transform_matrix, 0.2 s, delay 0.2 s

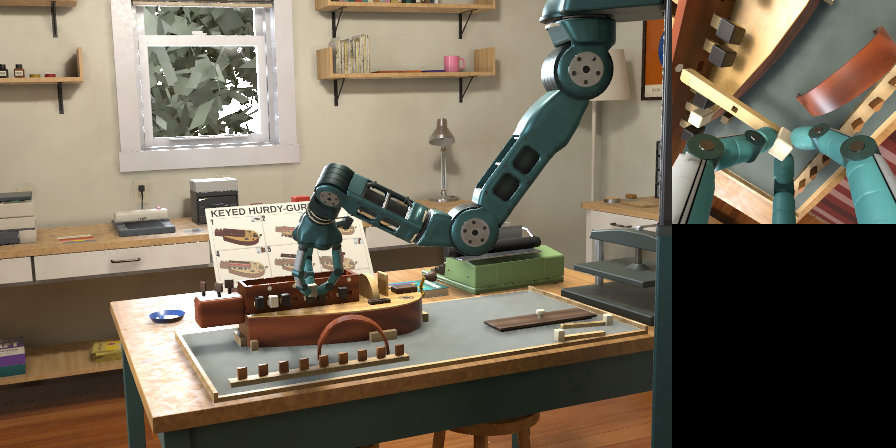R 572 87 155, 18 -10 -98, -69 70 -19, 15, tips 0 -16 151, 14 8 151, -14 8 151. Base. Camera -113 1447 503, 42 -90 -14, -91 -42 -3
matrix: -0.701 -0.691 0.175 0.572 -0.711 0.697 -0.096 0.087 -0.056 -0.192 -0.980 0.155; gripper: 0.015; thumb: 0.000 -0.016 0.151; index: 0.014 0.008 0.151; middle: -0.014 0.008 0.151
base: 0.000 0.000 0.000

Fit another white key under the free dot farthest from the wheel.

matrix: -0.688 -0.705 0.171 0.574 -0.724 0.682 -0.102 0.085 -0.045 -0.193 -0.980 0.129; gripper: 0.000; thumb: 0.000 -0.002 0.144; index: -0.006 -0.001 0.139; middle: 0.007 -0.002 0.138
base: 0.000 0.000 -0.001
